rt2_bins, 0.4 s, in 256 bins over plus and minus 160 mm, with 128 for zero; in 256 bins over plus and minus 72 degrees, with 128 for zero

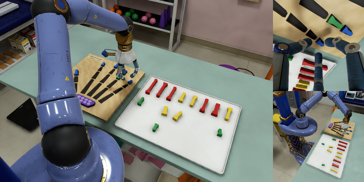R 550 129 68, 1 0 -100, 99 -10 1, 32, tips 0 -24 146, 21 12 147, -21 12 147. Base. Camera -113 -287 741, 62 34 -71, 48 -88 -1

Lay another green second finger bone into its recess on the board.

0 113 43 128 128 128 136 198 128 128 128 128 128 128 128 128 128 128 128 128
